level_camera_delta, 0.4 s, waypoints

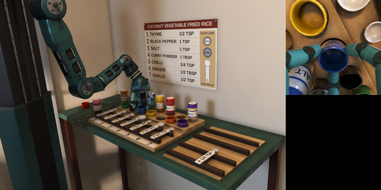R -37 425 1228, 1 100 0, -95 1 30, 41, tips 0 -29 152, 25 14 152, -25 14 151. Base. Camera 479, -2 28 96, 100 7 0

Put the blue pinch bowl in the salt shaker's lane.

R500510500500500500485t500512495i483490492m516491493 B500500500
